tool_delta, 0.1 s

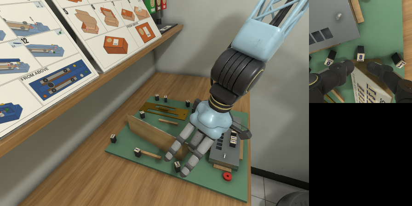R 114 430 380, -20 97 15, -71 -4 -71, 21, tips 0 -23 175, 30 125 157, 0 21 178, -30 125 157. Camera 511, -4 56 83, 100 8 0

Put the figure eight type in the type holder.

R501499503500500501501t500500500i500500500m500500500r500499501
